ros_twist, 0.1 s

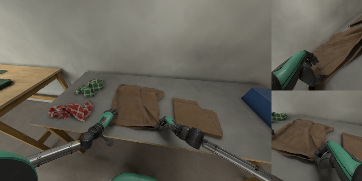R 400 -86 42, 3 54 -84, 100 0 4, 0, tips 12 51 120, 22 55 126, 4 59 126, -12 50 121, -28 51 109. L 427 205 35, 55 -11 -83, -81 18 -56, 44, tips 15 -17 124, 21 -76 125, 4 -77 125, -13 -76 122, -28 -78 109. Base. Head 8 38. Camera 109 12 584, 74 11 -66, 14 -99 -1

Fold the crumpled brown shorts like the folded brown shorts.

right_twist: {linear: {x: 0.000, y: 0.000, z: 0.000}, angular: {x: 0.00, y: 0.00, z: 0.00}}
right_gripper: {position: 0.000}
right_thumb: {thumb_x: 0.000, thumb_y: 0.000, thumb_z: 0.000}
right_index: {index_x: 0.000, index_y: 0.000, index_z: 0.000}
right_middle: {middle_x: 0.000, middle_y: 0.000, middle_z: 0.000}
right_ring: {ring_x: 0.000, ring_y: 0.000, ring_z: 0.000}
right_little: {little_x: 0.000, little_y: 0.000, little_z: 0.000}
left_twist: {linear: {x: -0.008, y: -0.001, z: -0.012}, angular: {x: 0.00, y: 0.00, z: 0.00}}
left_gripper: {position: 0.037}
left_thumb: {thumb_x: -0.010, thumb_y: 0.069, thumb_z: 0.010}
left_index: {index_x: 0.000, index_y: -0.020, index_z: 0.000}
left_middle: {middle_x: 0.000, middle_y: -0.010, middle_z: 0.000}
left_ring: {ring_x: 0.000, ring_y: -0.031, ring_z: 0.000}
left_little: {little_x: 0.000, little_y: -0.033, little_z: 0.000}
cmd_vel: {linear: {x: 0.000, y: 0.000}, angular: {z: 0.00}}
head: {pan: 0.00, tilt: 0.00}
